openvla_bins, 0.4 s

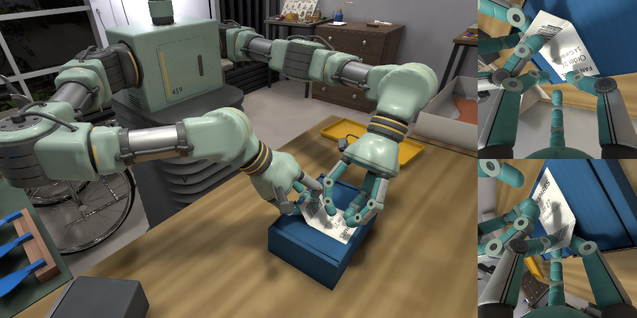R 140 86 564, 69 53 49, -69 27 67, 0, tips 0 -9 145, 5 2 146, -3 0 144. L 192 99 510, -38 91 15, 64 14 76, 28, tips 0 23 147, 19 -11 147, -19 -11 147. Base. Camera 485, -5 -83 -56

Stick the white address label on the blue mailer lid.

128 128 128 128 128 128 79 128 128 128 128 128 128 128 128 128 128 141 136 128 128 128 50 128 128 128 128 128 128 128 128 128 128 128 128
